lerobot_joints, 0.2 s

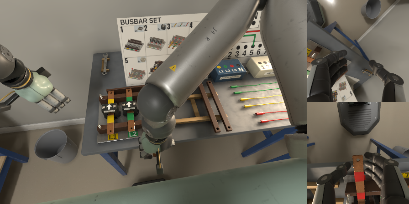R joints 111 7 -115 140 -62 -4 128, 284 -45 51, 4 0 -100, 1 100 0, 32, tips 0 -26 145, 23 24 147, 0 24 147, -23 24 147. L joints 122 59 -111 133 -80 -3 21, 477 280 174, 33 4 -94, 72 63 28, 54, tips 0 37 145, 23 -35 147, 0 -35 147, -23 -35 147. Torso joints 727. Base. Head -9 56. Camera 124 -9 592, 55 -9 -83, -16 -99 0
{"right_j1.pos": 110.6, "right_j2.pos": 7.3, "right_j3.pos": -114.9, "right_j4.pos": 139.9, "right_j5.pos": -61.7, "right_j6.pos": -4.5, "right_j7.pos": 127.7, "right_grip.pos": 26, "right_thumb_x.pos": 0.0, "right_thumb_y.pos": -26.1, "right_thumb_z.pos": 144.9, "right_index_x.pos": 23.0, "right_index_y.pos": 24.5, "right_index_z.pos": 147.0, "right_middle_x.pos": 0.0, "right_middle_y.pos": 24.1, "right_middle_z.pos": 146.6, "right_ring_x.pos": -23.0, "right_ring_y.pos": 24.0, "right_ring_z.pos": 146.6, "left_j1.pos": 121.7, "left_j2.pos": 59.0, "left_j3.pos": -111.2, "left_j4.pos": 132.6, "left_j5.pos": -80.2, "left_j6.pos": -3.2, "left_j7.pos": 21.5, "left_grip.pos": 43, "left_thumb_x.pos": 0.0, "left_thumb_y.pos": 36.7, "left_thumb_z.pos": 145.0, "left_index_x.pos": 23.0, "left_index_y.pos": -34.7, "left_index_z.pos": 146.7, "left_middle_x.pos": 0.0, "left_middle_y.pos": -34.7, "left_middle_z.pos": 146.7, "left_ring_x.pos": -23.0, "left_ring_y.pos": -34.7, "left_ring_z.pos": 146.7, "t1.pos": 727.1, "forward.pos": 0.0, "left.pos": 0.0, "turn_left.pos": 0.0, "pan.pos": -8.9, "tilt.pos": 55.9}

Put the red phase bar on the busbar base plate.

{"right_j1.pos": 110.6, "right_j2.pos": 7.4, "right_j3.pos": -114.9, "right_j4.pos": 139.7, "right_j5.pos": -61.7, "right_j6.pos": -4.3, "right_j7.pos": 127.5, "right_grip.pos": 24, "right_thumb_x.pos": 0.0, "right_thumb_y.pos": -24.1, "right_thumb_z.pos": 144.9, "right_index_x.pos": 23.0, "right_index_y.pos": 22.0, "right_index_z.pos": 147.0, "right_middle_x.pos": 0.0, "right_middle_y.pos": 22.1, "right_middle_z.pos": 146.6, "right_ring_x.pos": -23.0, "right_ring_y.pos": 23.4, "right_ring_z.pos": 146.5, "left_j1.pos": 121.7, "left_j2.pos": 59.1, "left_j3.pos": -111.2, "left_j4.pos": 132.6, "left_j5.pos": -80.2, "left_j6.pos": -3.2, "left_j7.pos": 21.5, "left_grip.pos": 43, "left_thumb_x.pos": 0.0, "left_thumb_y.pos": 36.6, "left_thumb_z.pos": 145.1, "left_index_x.pos": 23.0, "left_index_y.pos": -35.1, "left_index_z.pos": 146.3, "left_middle_x.pos": 0.0, "left_middle_y.pos": -35.1, "left_middle_z.pos": 146.3, "left_ring_x.pos": -23.0, "left_ring_y.pos": -35.1, "left_ring_z.pos": 146.3, "t1.pos": 727.1, "forward.pos": 0.0, "left.pos": 0.0, "turn_left.pos": 0.0, "pan.pos": -8.8, "tilt.pos": 55.9}
